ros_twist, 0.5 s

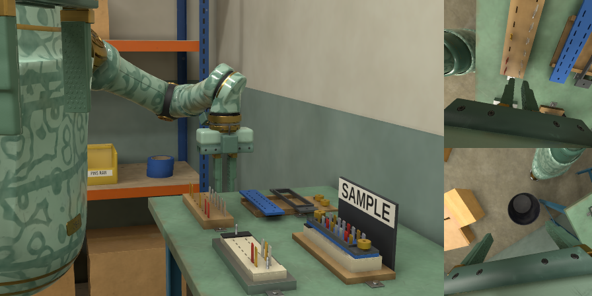R 341 -482 337, 0 0 -100, 0 100 0, 110. L 373 268 88, 0 0 -100, 92 39 0, 16. Base. Camera 528 -878 384, -14 97 -18, 99 14 1

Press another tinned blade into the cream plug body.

right_twist: {linear: {x: 0.000, y: 0.000, z: 0.000}, angular: {x: 0.00, y: 0.00, z: 0.00}}
right_gripper: {position: 0.110}
left_twist: {linear: {x: -0.083, y: 0.197, z: -0.004}, angular: {x: 0.00, y: 0.00, z: 0.00}}
left_gripper: {position: 0.016}
cmd_vel: {linear: {x: 0.000, y: 0.000}, angular: {z: 0.000}}
